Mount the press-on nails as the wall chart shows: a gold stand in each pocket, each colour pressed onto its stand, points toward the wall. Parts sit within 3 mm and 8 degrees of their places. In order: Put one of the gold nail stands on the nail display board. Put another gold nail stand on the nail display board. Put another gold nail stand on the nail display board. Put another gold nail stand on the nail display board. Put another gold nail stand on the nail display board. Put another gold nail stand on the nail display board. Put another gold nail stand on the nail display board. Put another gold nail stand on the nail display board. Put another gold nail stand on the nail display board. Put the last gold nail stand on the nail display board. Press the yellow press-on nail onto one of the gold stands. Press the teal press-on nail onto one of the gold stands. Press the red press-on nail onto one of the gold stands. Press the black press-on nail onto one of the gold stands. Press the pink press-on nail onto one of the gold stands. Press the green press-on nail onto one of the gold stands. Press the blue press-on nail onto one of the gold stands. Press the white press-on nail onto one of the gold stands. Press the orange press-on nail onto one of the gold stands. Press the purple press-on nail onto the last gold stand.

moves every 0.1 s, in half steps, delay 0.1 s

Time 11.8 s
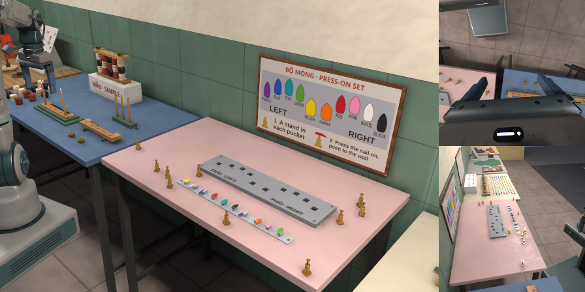C526 R347612591500600500413500549110e355534506

hold
B500500498
B500500493
B500500486
B500500478
R502500500 B500500470
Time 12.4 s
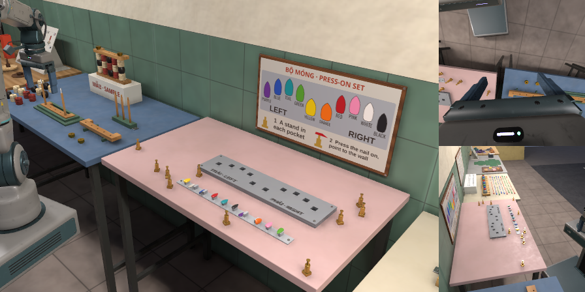C526 R349612591500600500414500551110e355534506

B500500464
B500500458
B500500452
B500500446
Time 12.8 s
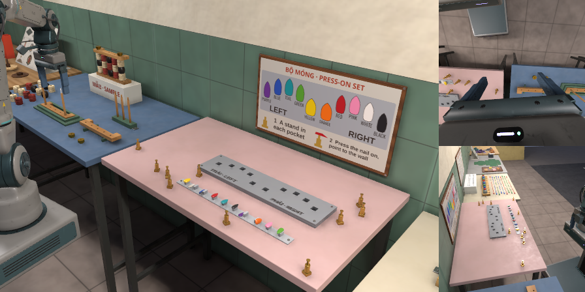C526 R361612591500600500419500559110e359534506

R502500500 B500500441
B500500436
B500500432
B500500427
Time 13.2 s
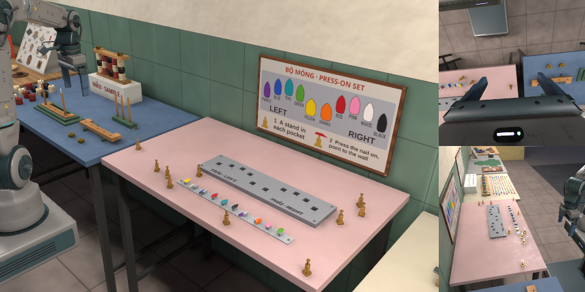C526 R382613587500600500431500572110e364534504

R500500498 B500500423
B500500420
B500500418
B500500416
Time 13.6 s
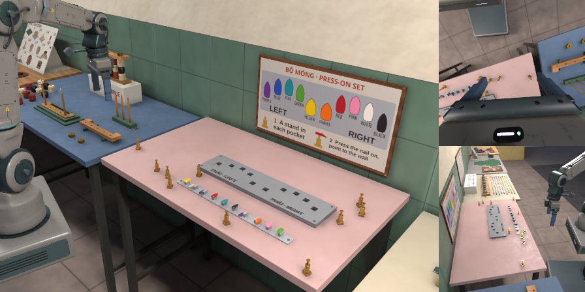C526 R406613577500600500449500586110e370534500

B500500414
B500500413
B500500413
B500500413
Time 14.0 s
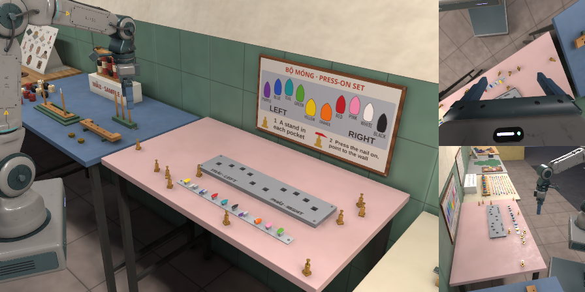C526 R430613560500600500472500596110e376534494

B500500414
B500500416
B500500419
B500500422
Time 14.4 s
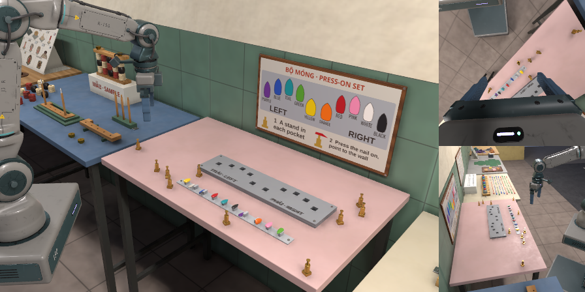C526 R449613537500600500497500600110e380534487

B500500425
B500500429
B500500433
B500500438
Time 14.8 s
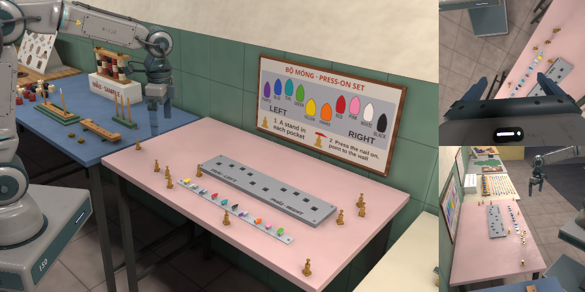C526 R461613514500600500519500598110e383534480

B500500443
B500500450
B500500456
B500500462
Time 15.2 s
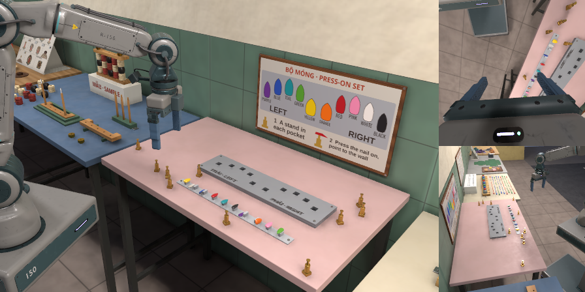C526 R466613496500600500534500594110e383534474

B500500468
R500500502 B500500475
B500500482
B500500490
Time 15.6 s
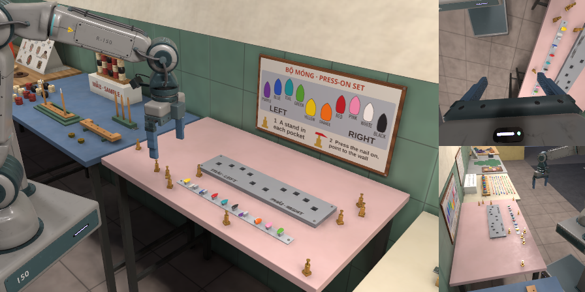C526 R468613483500600500545500589110e383534471

B501500496
B507500500
B517500501
B529500501
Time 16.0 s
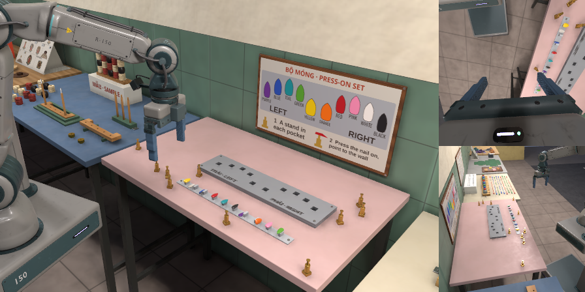C526 R468612480500600500547500588110e384534470

B540500501
B549500501
R502500500 B556500501
B562500501
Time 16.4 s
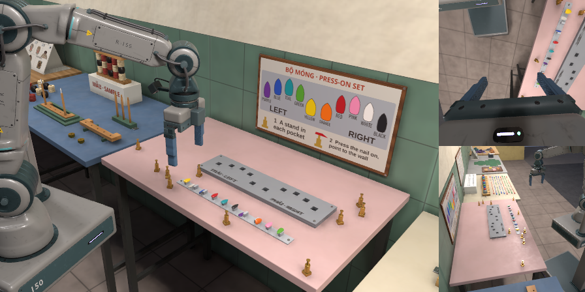C526 R483612473500600500546500589110e398534463

B566500501
B567500501
B566500500
B563500500
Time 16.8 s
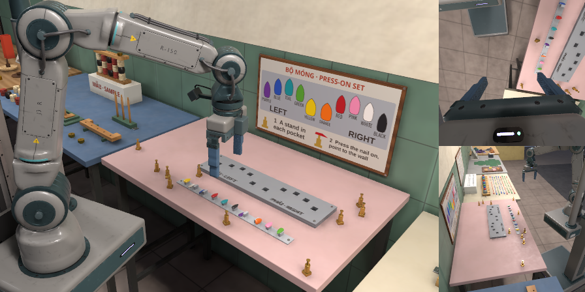C526 R507613461500600500546500589110e423534450

B558500501
B552500501
B543500501
B533500500
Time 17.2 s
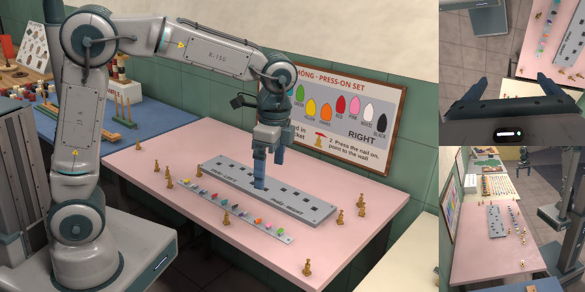C526 R530613449500600500546500589110e445534439

B521500500
B510500500
B502500503
B500500510
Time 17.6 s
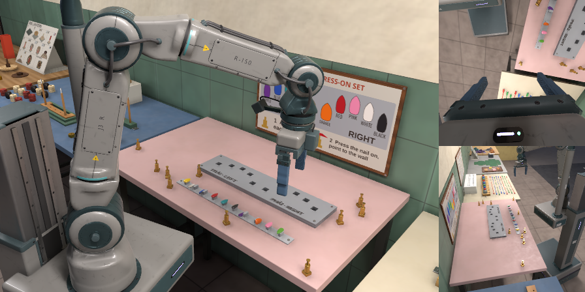C526 R539613445500600501546500589110e454534434

B502500520
B504500530
B505500538
B505500546
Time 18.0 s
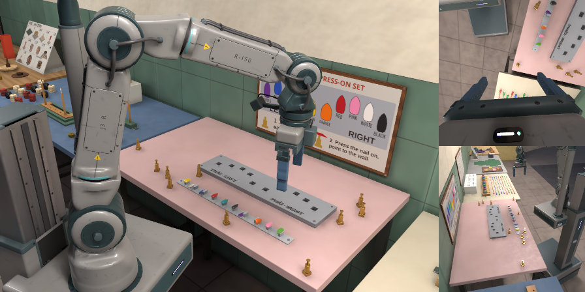C526 R539612450500600500541500591110e455534435

R500500502 B506500553
R500500502 B507500559
B508501565
B508501571
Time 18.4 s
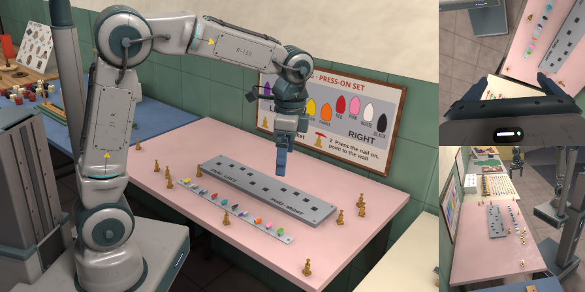C526 R538612467500600500527500596110e457534440

B509501576
B509501579
R500500500 B509501582
B510501583
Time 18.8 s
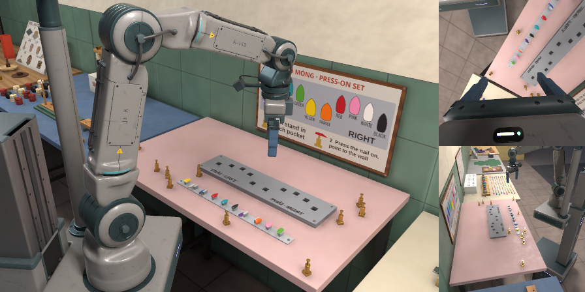C526 R533612488500600500508500600110e459534446

B510501584
B510501584
B509501583
B509501580
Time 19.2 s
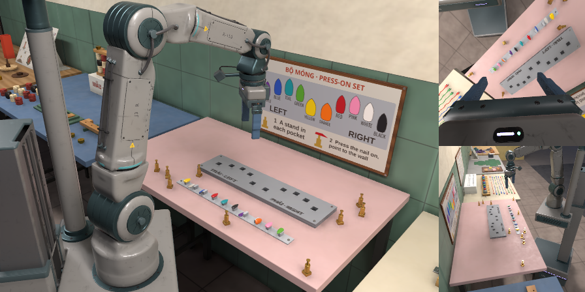C526 R520613515500600500481500598110e460534454

B509501576
B509501572
B508501567
B507501562
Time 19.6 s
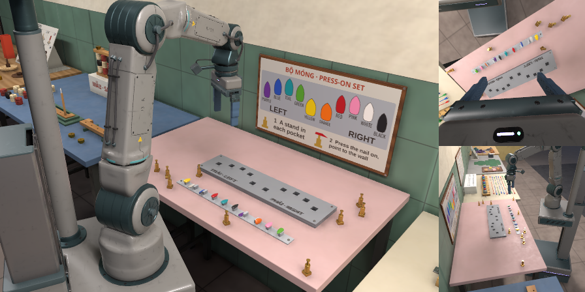C526 R503613534500600500459500591110e459534461

B506501555
B506501548
B505501539
B504500531
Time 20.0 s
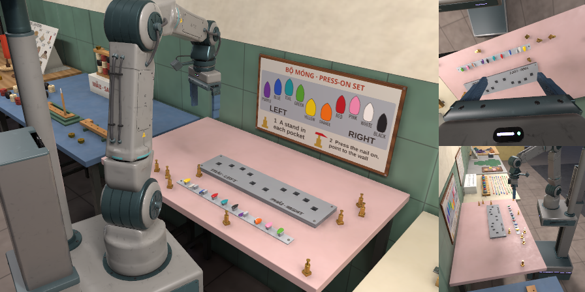C526 R488612545500600500444500583110e457534466

R502500498 B502500523
B501500515
hold
hold
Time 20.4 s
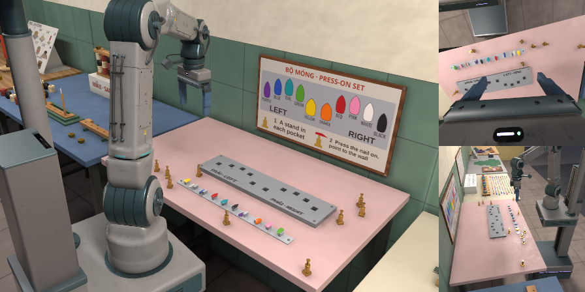C526 R481613549500600500438500578110e456534468

hold
R499520508500496500460 B500500500
R500542520500492500460
R501566532500486500460
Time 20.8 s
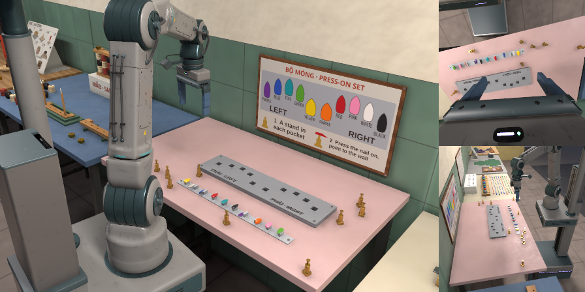C526 R481613549500600500438500578110e456534468

R500580540500482500460
R500588542500482500462
R500590542500482500500
R500592540502482500500
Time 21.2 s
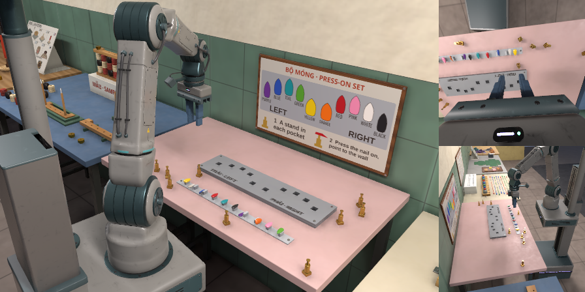C526 R481630558500600500428500570030e458538480

R501594538502482500500
R501596534500484500500
R501596528500488500500
R500592520502490500500
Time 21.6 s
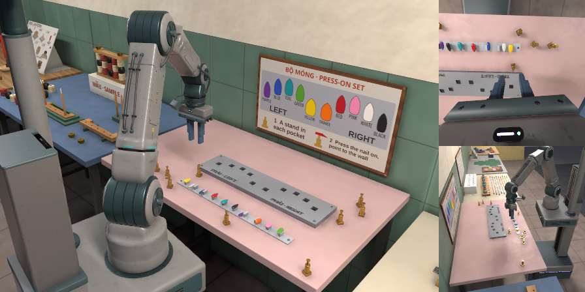C526 R481651566500600499420500560030e462545495

R499582514
R499560508500496500500
R500538502500498500500
R500522500
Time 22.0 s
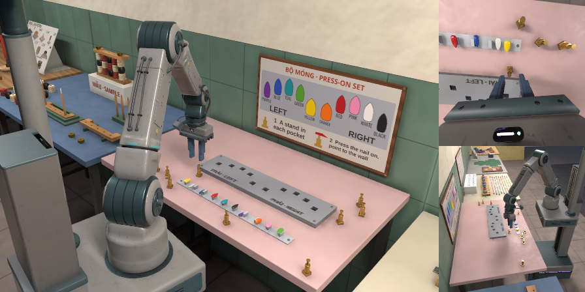C526 R481668569500600499417500555030e464552506

R500512498
R500506500
hold
hold
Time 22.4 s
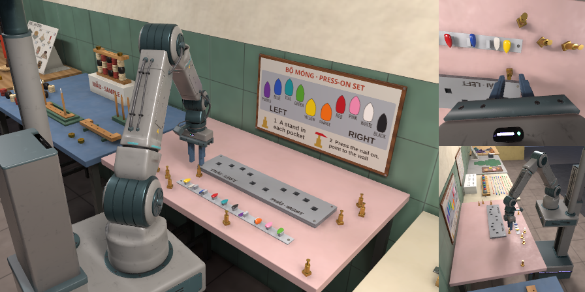C526 R481671570500600500417500555030e465553507

R506516499
R512532497
R510538499
R504534500
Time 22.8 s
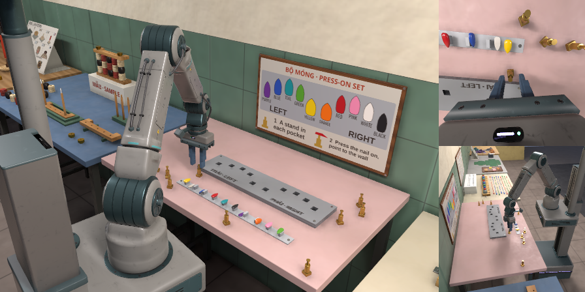C526 R482675569500600500417500555030e466555509

R500526500
R500514500
R500506498
hold
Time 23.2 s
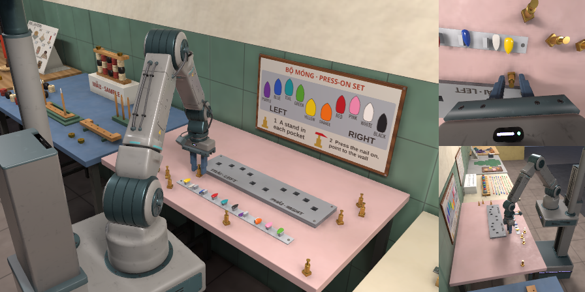C526 R483680569500600500417500555030e467557512

hold
hold
R500498500500500500470
hold
hold
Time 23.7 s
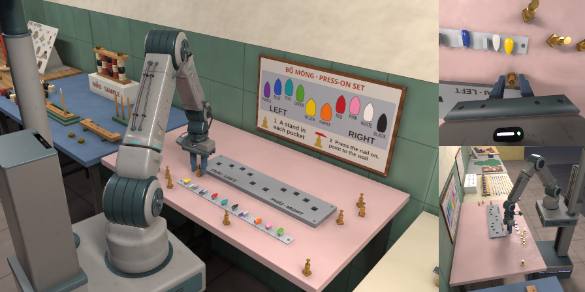C526 R483681569500600500417500555029e467558512

hold
R504488498
R510464497500502500500
R531448489500504500500
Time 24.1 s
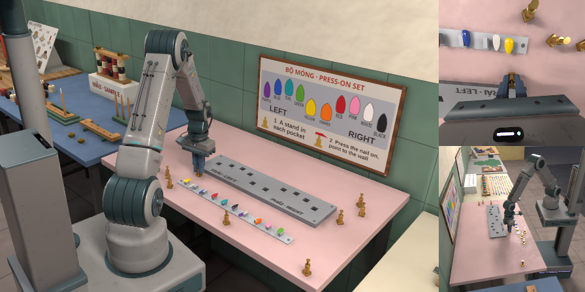C526 R483680569500600500417500555012e467557511

R560442477500506500500
R585452468500508500500
R600468463500510500500
R604482461500512500500
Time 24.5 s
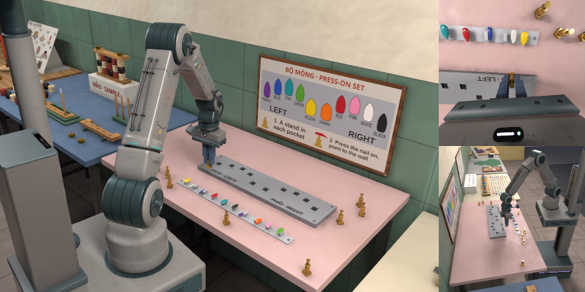C526 R495669565500600500419500559012e470552504

R606492461500512500500
R602502463500510498500
R594514464500510498500
R573522472500508500500
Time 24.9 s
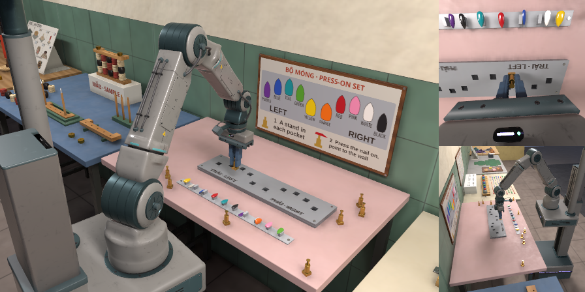C526 R517667556500600500424500565012e480552500

R542528484500504500500
R517526493
R504516498
R500508500
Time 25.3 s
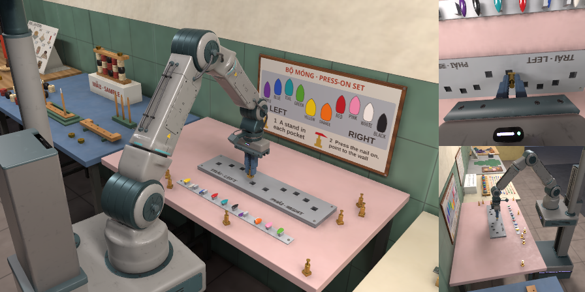C526 R527672552500600500427500568012e486555501

R500504500500502500500
hold
hold
hold
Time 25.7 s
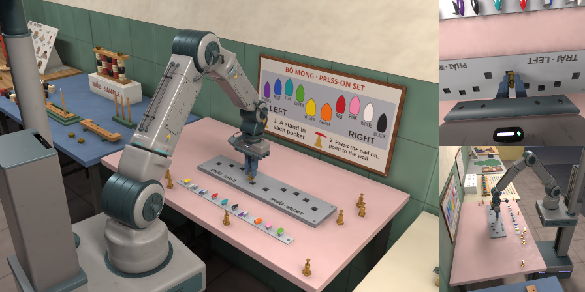C526 R527673552500600500427500569012e486556502

R506512499500498500500
R512524495
R510526497
R502520498
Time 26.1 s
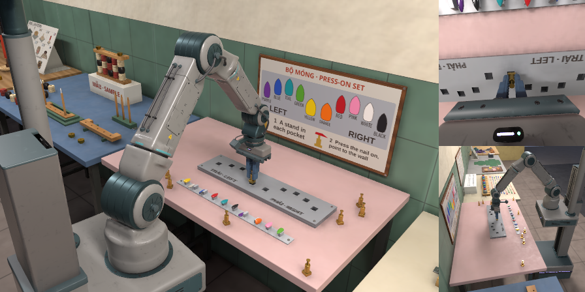C526 R529676552500600500427500568012e488557502

R500514500
R500510500
R500506500
hold
hold
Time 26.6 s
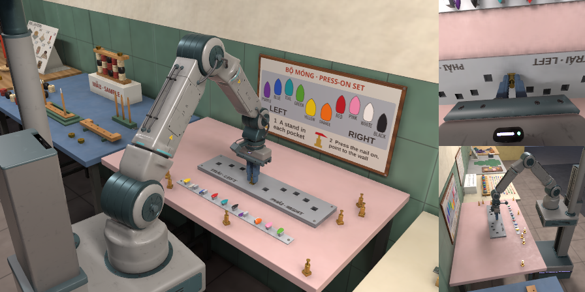C526 R529678552500600500427500568012e489559504

R500506500500500500518
hold
hold
hold
R500488498
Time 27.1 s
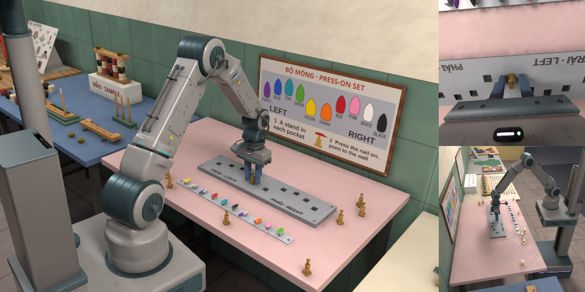C526 R529679552500600500427500568030e489559504

R500466500
R498446496
R497432492
R487440471
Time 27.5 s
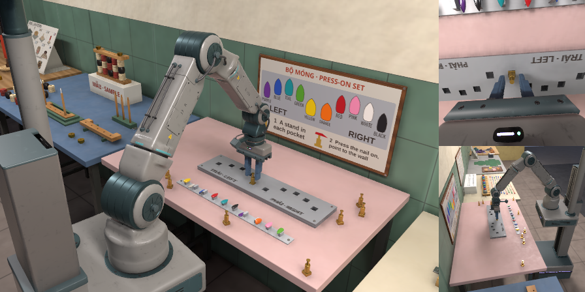C526 R529673552500600500427500568030e487556501

R473462441
R463482418
R458492408500498500500
R457498404
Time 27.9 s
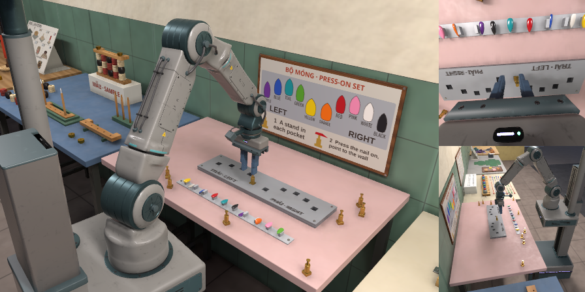C526 R524664540500600500427500568030e481547491

R457502404
R458504406
R458506406
R460508410498498500500
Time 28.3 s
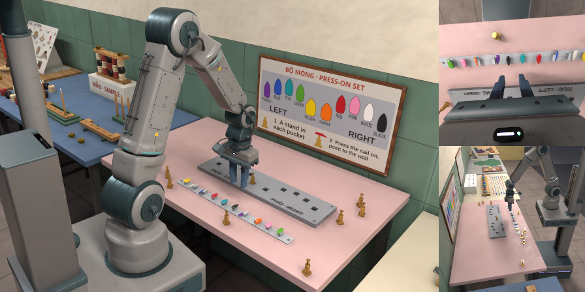C526 R514664520500600501426500567030e474539478

R465514421
R473518439
R483520464500500502500
R491518483
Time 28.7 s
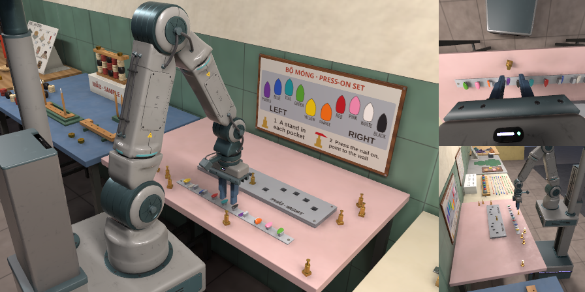C526 R507667503501600500426500567030e470536469

R499514494
R500508498
hold
hold
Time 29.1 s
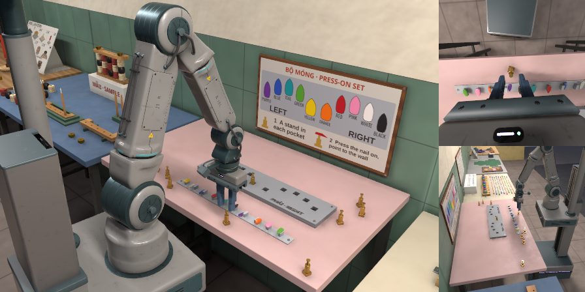C526 R505670501500600500425500567030e471536470

hold
R500504500500510500500
R500510498500520500500
R500520498500524500500
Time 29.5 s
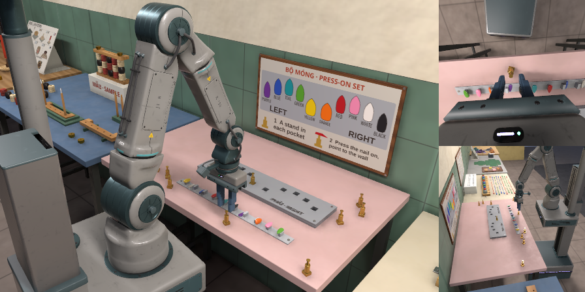C526 R505670501500600500427500569030e472537471

R500526498500522500500
R500532498500518500500
R500534498500512500500
R500528500
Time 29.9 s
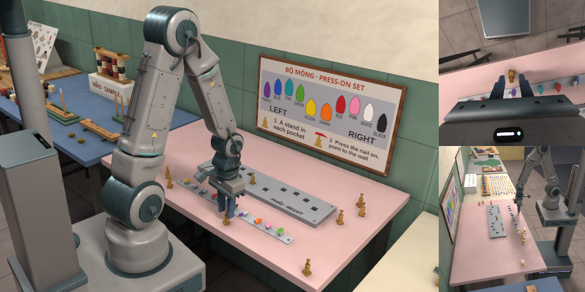C526 R505677500500600500440500580030e475539475

R500516500
R500506500
hold
hold
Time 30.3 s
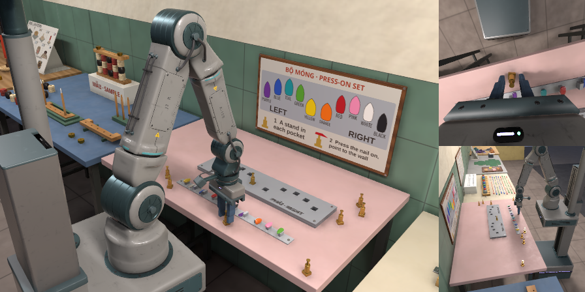C526 R506680500500600500441500581030e478541479

hold
R500500500500500500470
hold
hold
hold
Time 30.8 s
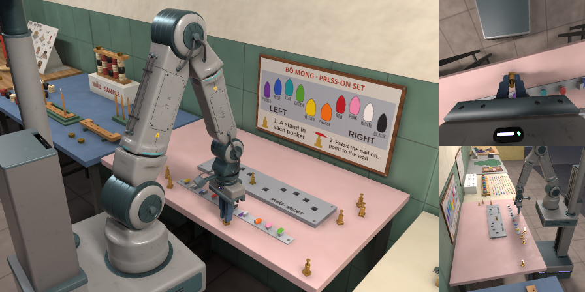C526 R506680500500600500441500581012e478541479

R504488502
R507472509500498500500
R520462526500494500500
R540462550500488500500e489500505
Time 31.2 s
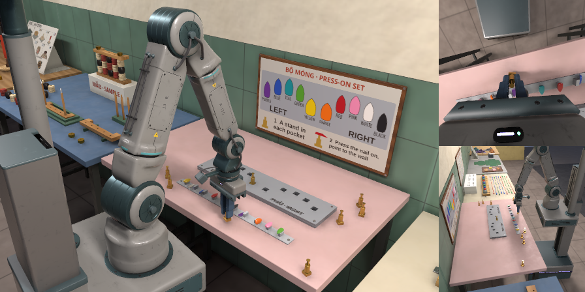C526 R506677501500600500440500580012e476540477

R556470569500484500500e506510525
R559480576500482500500
R561488578500482500500
R563494578500482500500
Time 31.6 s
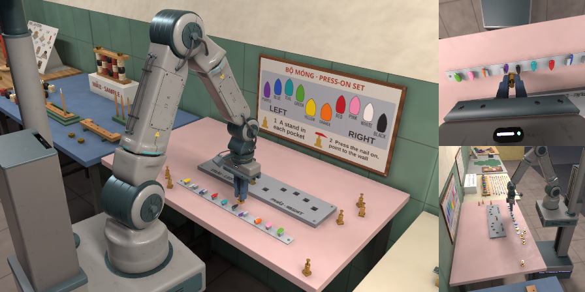C526 R518670516500600500431500572012e477541481

R563498580500482498500
R563500578502482498500
R558504572502484500500
R551508563500486500500
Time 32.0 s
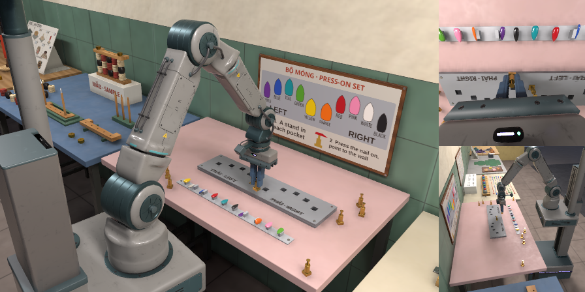C526 R532670533500600500422500562012e485548490

R536514547500490498500
R522516528502494498500
R509516513502496500500
R504512504
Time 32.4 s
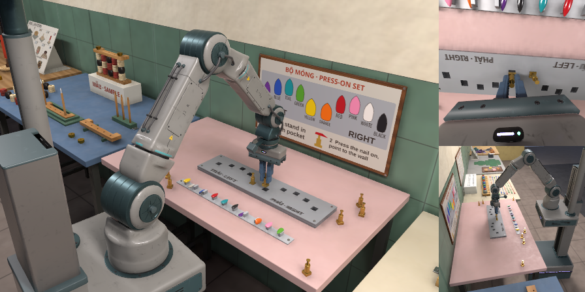C526 R539673542500600500418500557012e492555496

R500508500
hold
hold
hold
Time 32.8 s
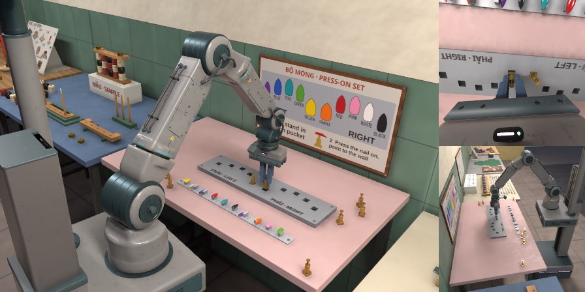C526 R539674542500600500417500556012e493556497

R500504498500502500500
R500510496
R500516498
R498516500
R500514500
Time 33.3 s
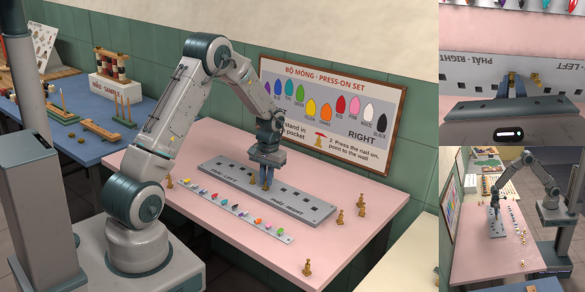C526 R539676542500600500418500557012e493557498

R500510500
hold
hold
R500506500500500500518
